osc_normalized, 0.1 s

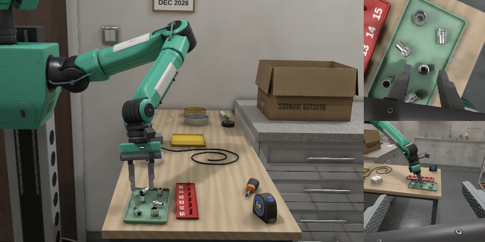R 585 -17 1145, -12 99 -7, 97 13 22, 110. L 505 520 905, 32 7 -94, 21 -98 -1, 40. Camera 1561 598 1379, -97 3 -26, 2 100 2

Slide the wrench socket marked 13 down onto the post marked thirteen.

[0.000, 0.000, 0.000, 0.000, 0.000, 0.000, -1.00, 0.005, 0.003, -0.035, 0.004, -0.012, 0.012, 0.28]
